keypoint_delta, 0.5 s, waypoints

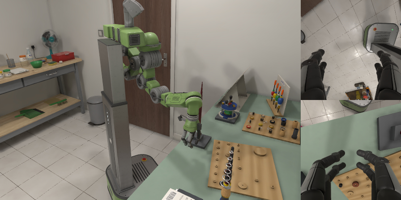R 201 712 998, 0 100 0, 70 0 72, 28, tips 18 -22 147, 18 22 146, -18 22 147, -18 -22 146. L -337 695 1931, 0 100 0, 43 0 -90, 126, tips 18 74 147, 18 -74 147, -18 -74 147, -18 74 147. Base. Camera 820, -1 41 91, 100 3 0

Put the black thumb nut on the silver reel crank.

R499499501503500503497500496t500500500i500500500m500500500r500500500 L499501502500498498500500498 B514437470
